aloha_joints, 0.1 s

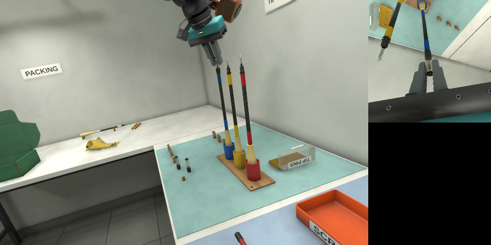R joints -32 -2 90 -1 65 2, 637 354 1091, 38 22 -90, -51 86 0, 12. Base. Camera 293 -201 1092, 31 91 -28, 91 -37 -20
[-0.555, -0.029, 1.576, -0.014, 1.135, 0.028, 0.11, 0.000, 0.000, 0.000]

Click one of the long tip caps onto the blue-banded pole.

[-0.554, -0.029, 1.591, -0.013, 1.122, 0.026, 0.00, 0.000, 0.000, 0.000]
